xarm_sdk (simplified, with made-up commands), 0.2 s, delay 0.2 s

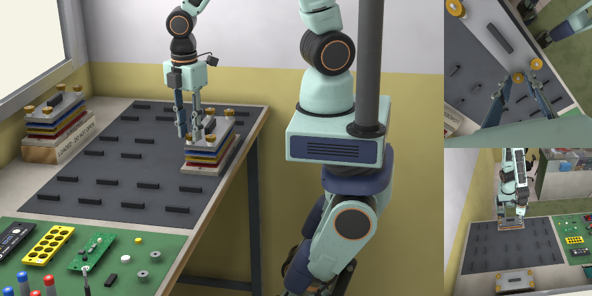R 361 89 109, 0 0 -100, -92 40 0, 35. Base. Camera -194 1584 776, 27 -87 -41, -96 -28 -5
arm.set_servo_cartesian([361.2, 89.0, 108.6, 180.0, -0.1, -113.4])
arm.set_gripper_position(217)
base.move(0.0, 0.0, 0.0)

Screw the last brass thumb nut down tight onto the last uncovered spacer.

arm.set_servo_cartesian([361.2, 89.1, 108.8, 180.0, -0.1, -77.6])
arm.set_gripper_position(106)
base.move(0.2, -0.1, 0.0)
